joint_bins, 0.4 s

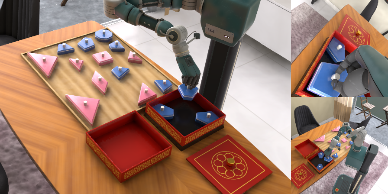R joints 84 48 -93 137 66 -54 26, 347 18 861, 0 0 -100, 36 93 0, 3, tips 15 34 123, 16 60 124, 7 44 63, -10 42 56, -22 42 51. Torso joints 591. Base. Camera 1622 486 1909, -68 -35 -65, -53 84 9

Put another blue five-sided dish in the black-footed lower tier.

124 126 126 130 113 124 138 0 128 128 128 128 128 128 128 128 128 128 128 128 128 128 128 128 128 128 128
